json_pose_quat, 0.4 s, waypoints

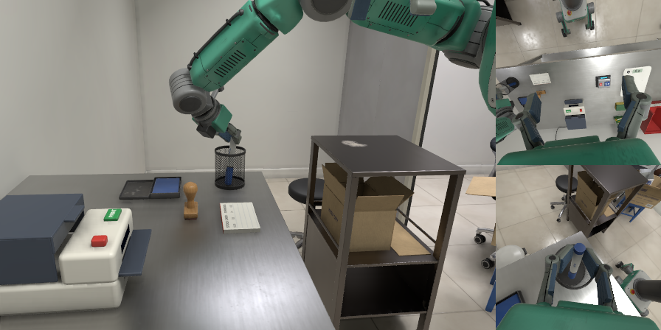R 491 -525 1027, -55 -54 -63, -70 72 0, 17. L 399 -34 1305, 0 0 -100, 0 100 0, 116. Camera 667 404 1280, -22 -92 -33, -97 22 3
{"right": {"position": [0.491, -0.525, 1.027], "rotation": [0.396, 0.338, -0.838, 0.162], "gripper": 0.017}, "left": {"position": [0.399, -0.034, 1.305], "rotation": [0.000, 0.000, -1.000, -0.001], "gripper": 0.116}}

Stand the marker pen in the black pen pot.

{"right": {"position": [0.492, -0.524, 1.026], "rotation": [0.395, 0.339, -0.839, 0.161], "gripper": 0.051}, "left": {"position": [0.400, -0.034, 1.305]}}
